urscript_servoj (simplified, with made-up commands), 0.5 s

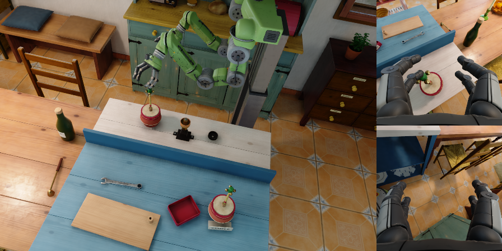R joints 6 -28 53 104 64 -115 64, 503 -134 192, 55 37 -74, 81 -45 38, 126, tips 18 -74 147, 18 74 147, -18 74 147, -18 -74 147. L joints -4 -9 64 82 90 131 -103, 550 329 307, 42 63 -65, 81 -58 -4, 72, tips 18 44 147, 18 -44 146, -18 -42 147, -18 44 147. Torso joints 755. Base. Camera 283 1423 1363, 0 -63 -78, -99 -11 9
right: servoj([0.1066, -0.4865, 0.9185, 1.8194, 1.1137, -2.0117, 1.1161])
right: rq_move(0)
right: set_thumb([0.018, -0.074, 0.147])
right: set_index([0.018, 0.074, 0.147])
right: set_middle([-0.018, 0.074, 0.147])
right: set_ring([-0.018, -0.074, 0.147])
left: servoj([-0.0745, -0.1488, 1.1173, 1.4392, 1.5660, 2.2802, -1.8063])
left: rq_move(110)
left: set_thumb([0.018, 0.044, 0.147])
left: set_index([0.018, -0.044, 0.146])
left: set_middle([-0.018, -0.042, 0.147])
left: set_ring([-0.018, 0.044, 0.147])
set_torso([0.755])
set_base([0.000, 0.000, 0.0000])

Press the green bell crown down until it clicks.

right: servoj([0.1067, -0.4878, 0.9182, 1.8210, 1.1134, -2.0111, 1.1157])
left: servoj([-0.2609, -0.2978, 1.3691, 1.4075, 1.2535, 2.5323, -1.9505])
left: set_middle([-0.018, -0.043, 0.147])
